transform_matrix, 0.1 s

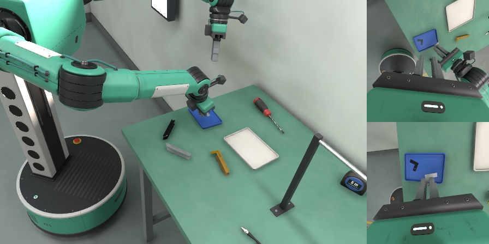R 687 -28 61, 10 40 -91, 79 -58 -17, 9. L 691 99 223, 7 -36 -93, 23 -90 37, 19. Camera 800 -890 793, -15 72 -67, 97 25 6
right matrix: 0.601 0.793 0.100 0.687 0.706 -0.585 0.399 -0.028 0.376 -0.169 -0.911 0.061; gripper: 0.009
left matrix: 0.970 0.233 0.066 0.691 0.241 -0.901 -0.360 0.099 -0.025 0.365 -0.930 0.223; gripper: 0.019

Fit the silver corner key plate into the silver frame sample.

right matrix: 0.610 0.784 0.115 0.684 0.603 -0.553 0.576 -0.039 0.515 -0.282 -0.810 0.078; gripper: 0.000
left matrix: 0.945 0.313 0.091 0.689 0.315 -0.802 -0.508 0.074 -0.086 0.509 -0.857 0.205
